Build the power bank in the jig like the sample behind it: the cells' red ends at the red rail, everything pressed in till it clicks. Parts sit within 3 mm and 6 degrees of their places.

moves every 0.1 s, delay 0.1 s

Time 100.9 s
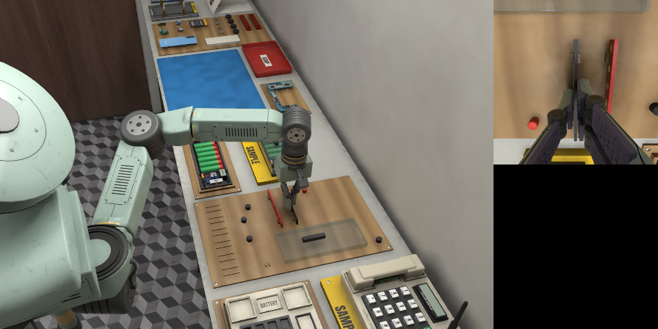C542 R534733477500600500403500477003e444679478

R499479501
R492469506
R483466513
R467473524
R454483533
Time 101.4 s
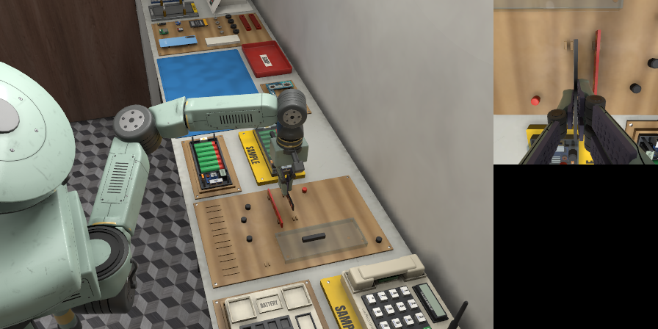C542 R530720481500600500403500477003e442674477

R445493539e452498499
R443498540
R444500539
R444500540
R444500540
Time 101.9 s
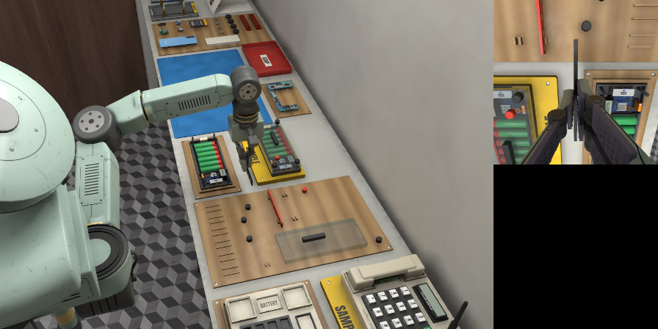C542 R502717500500600500403500477003e419674476

R444500540
R445502539
R449505537
R457512531
R469518522
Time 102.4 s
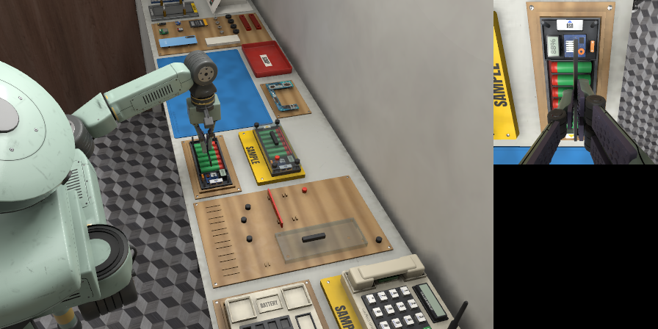C542 R475719520500600500403500477003e402677473

R483521512
R494519504
R499512500
hold
R501500500
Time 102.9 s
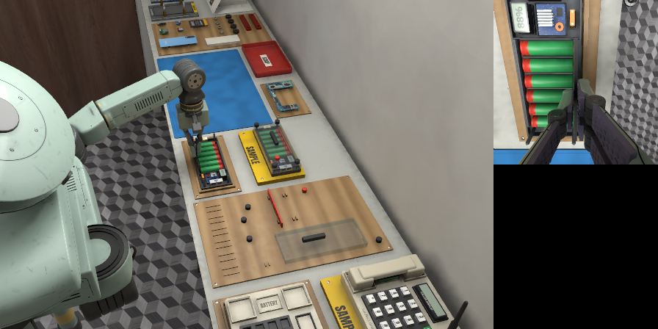C542 R468727525500600500403500477003e397682472

hold
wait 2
R499502500
R498504500
R499506500
R500507500
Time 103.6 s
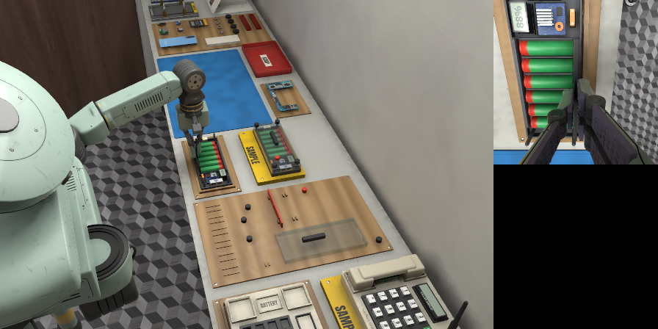C542 R468728525500600500403500477003e397683472

R500507500
R500506500
R500504500
R500502500
hold
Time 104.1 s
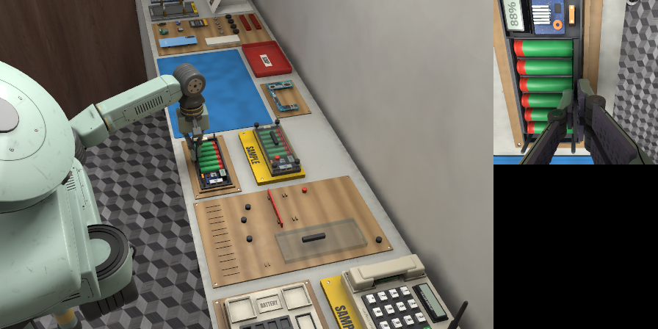C542 R468731525500600500403500477003e396684472

hold
R500501500500500500510
R500501500500500500503
R499499500
R499496500
R497495499
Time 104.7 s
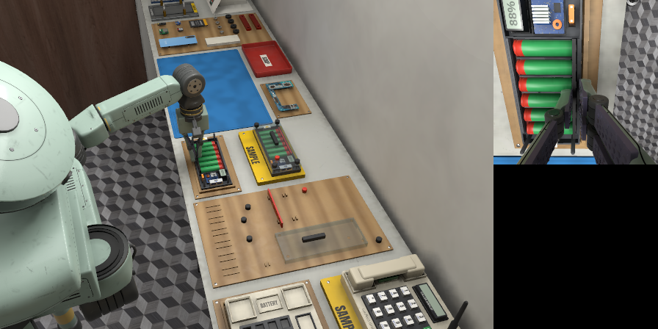C542 R468731525500600500403500477008e396684472

R494497498
R493501498
R495506499
R498509500
R500510500
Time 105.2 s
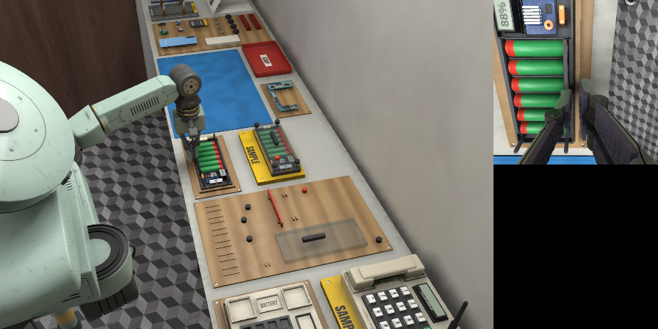C542 R466731524500600500403500477008e394684471

R500511500
hold
hold
R500505500
R500498500
R501487500
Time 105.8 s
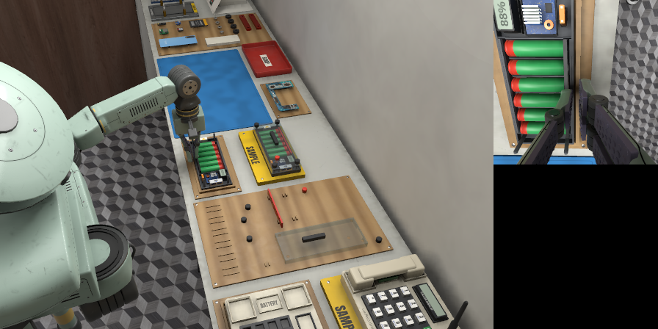C542 R466731524501600501403501477008e393685471

R504475498
R515470488
R529474476500500500508
R542483465
R550491458
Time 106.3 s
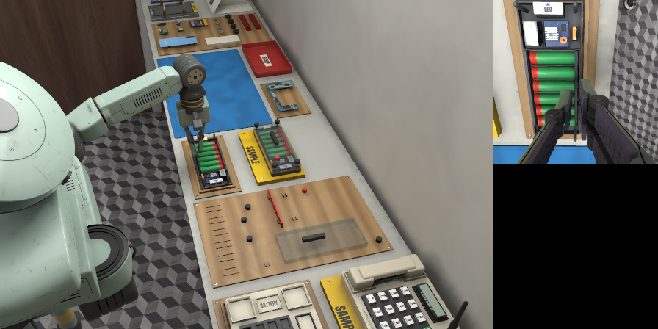C542 R471721519500600500403500477010e397679471

R553498455
R555500454
R555500455e536490507
R554501455e539488505
R553502456e541490504
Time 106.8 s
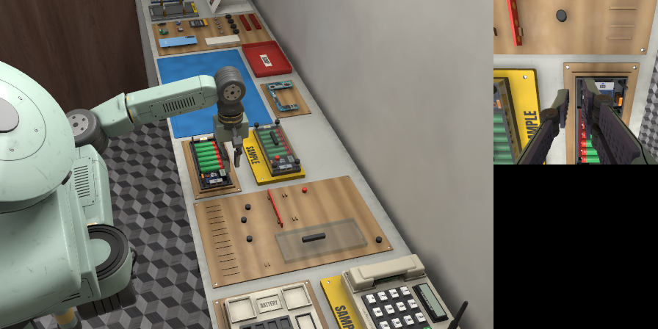C542 R498718497500600500403500477016e412674475

R552503457e543495504
R544509464
R534515471
R521520483
R510520492
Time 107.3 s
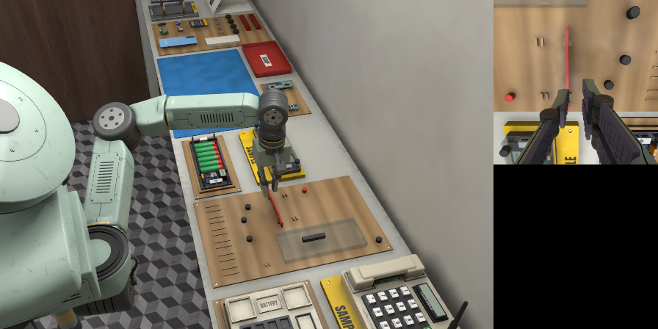C542 R522722477500600500403500477016e432672476

R503514498
hold
hold
hold
hold
R500505500
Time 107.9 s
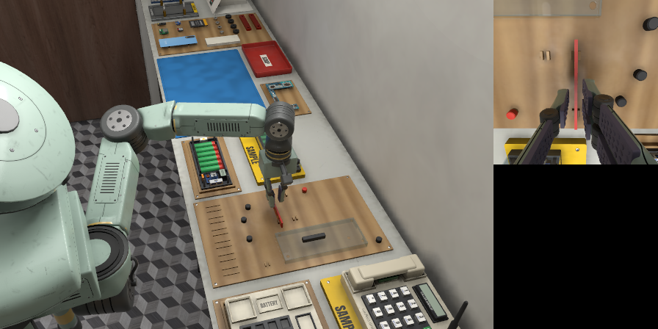C542 R524727475500600500403500477016e434674477

R500510500
R500512500
R500511500
R500508500
R500505500500500500484
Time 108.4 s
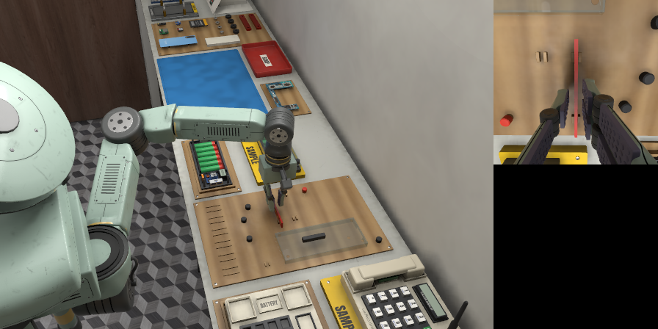C542 R524732475500600500403500477016e434676478

R500502500
hold
hold
hold
hold
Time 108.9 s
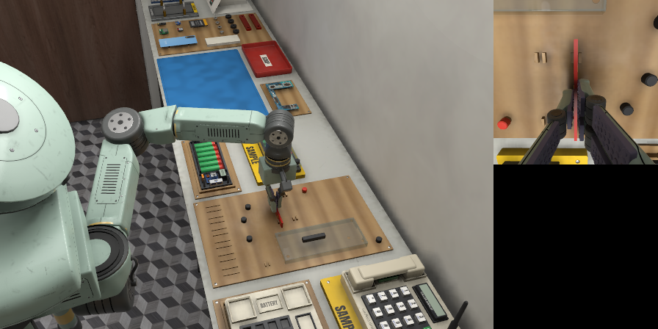C542 R524733475500600500403500477003e434677478

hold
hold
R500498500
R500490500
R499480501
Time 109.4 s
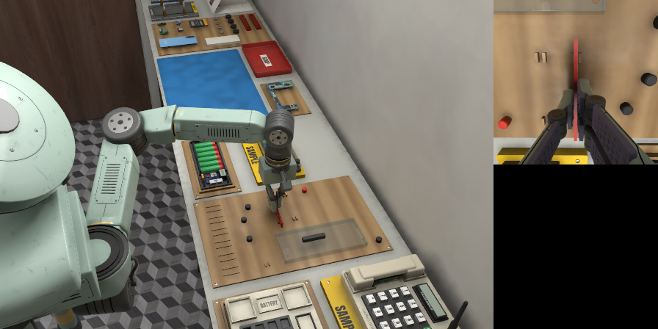C542 R524732475500600500403500477003e434677478

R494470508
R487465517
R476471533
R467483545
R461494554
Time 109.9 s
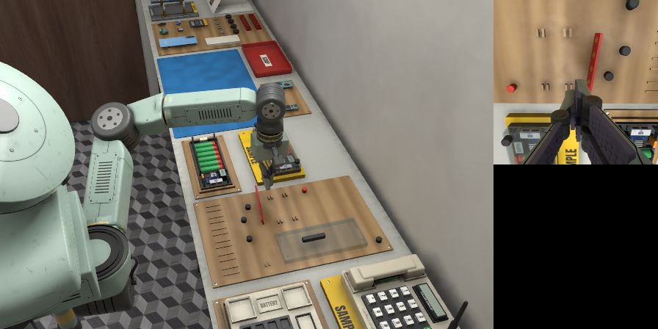C542 R518718484501600500403501477000e430672476

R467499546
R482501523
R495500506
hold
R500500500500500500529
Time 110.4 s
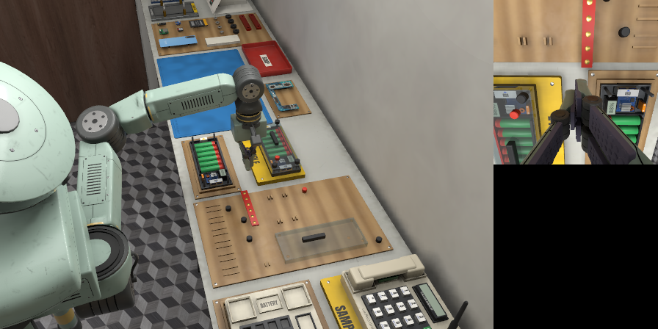C542 R507717499501600500403500477000e421674476

R500502493
R500503484
R501505470
R501509459
R501516457500500501500
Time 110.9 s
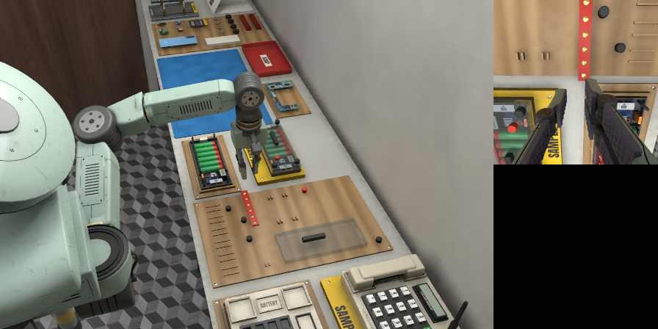C542 R507719490501600500403501477026e419674476

R501524463
R501527475
R500524487
R500515496
hold
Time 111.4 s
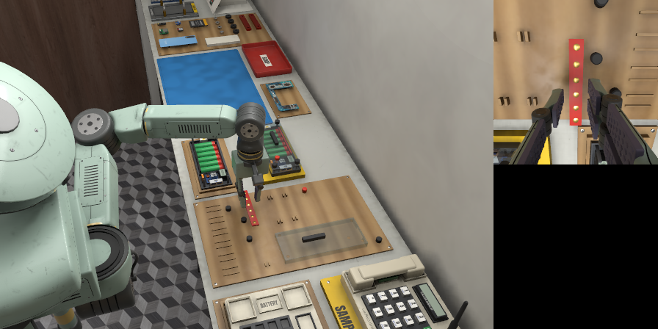C542 R507730477500600500403500477029e417676476

hold
hold
R500503499500501500500
R500507499
R500510499
R500511500
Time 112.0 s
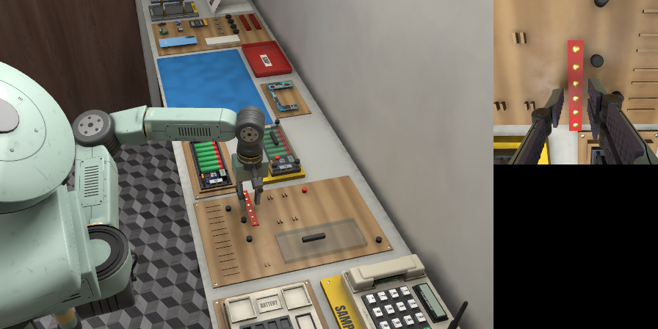C542 R507732477500600500403500478029e417678477

R500510500
R500507500
hold
hold
R500500500500500500480
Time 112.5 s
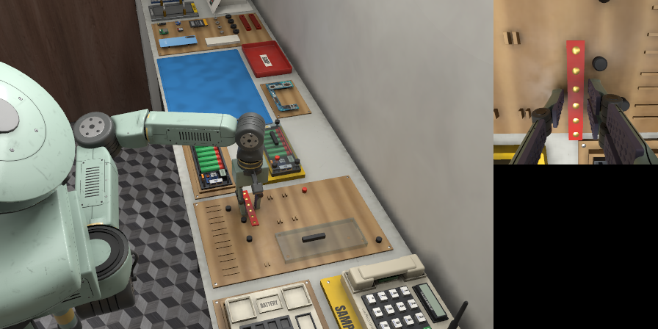C542 R507736476500600500403500478029e417679477

hold
hold
hold
hold
hold
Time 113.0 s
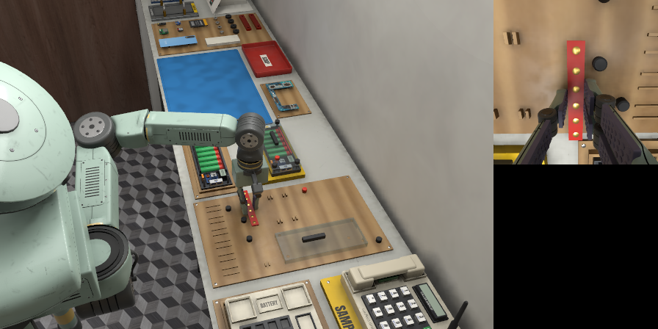C542 R507736476500600500403500478018e417679477

hold
hold
R500499500
R500492500
R501484500
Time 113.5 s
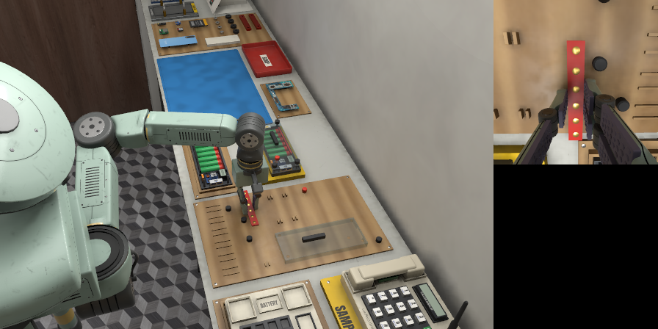C542 R507736476500600500403500478018e417679477

R507478499
R516478498
R528485496
R536496496500499500500
R530509496
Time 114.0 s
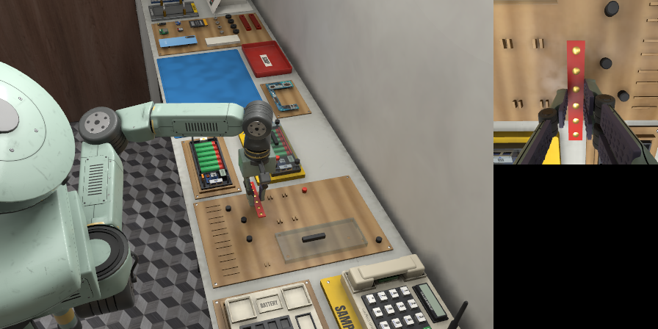C542 R513727476500600500403500478018e424675477

R520516498
R508519499501500499500
R503516500
R500510500
hold
